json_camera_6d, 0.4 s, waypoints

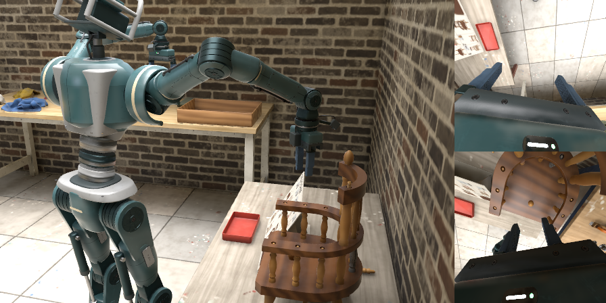R 226 51 1277, 0 95 31, 34 29 -89, 46. L -282 -324 1891, 0 95 32, -83 -18 53, 110. Base. Camera 965, 0 -95 -32
{"right": {"position": [0.226, 0.051, 1.277], "rotation": [0.939, -0.105, 0.328, 0.345, 0.288, -0.893], "gripper": 0.046}, "left": {"position": [-0.282, -0.324, 1.891], "rotation": [-0.564, 0.264, -0.783, -0.826, -0.180, 0.534], "gripper": 0.110}, "base": [0.000, 0.000, 0.000]}

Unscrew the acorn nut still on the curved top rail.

{"right": {"position": [0.260, -0.010, 1.269], "rotation": [0.857, 0.157, -0.490, -0.515, 0.266, -0.815], "gripper": 0.046}, "left": {"position": [-0.281, -0.324, 1.891], "rotation": [-0.563, 0.263, -0.783, -0.826, -0.180, 0.534], "gripper": 0.110}, "base": [0.000, 0.000, 0.000]}
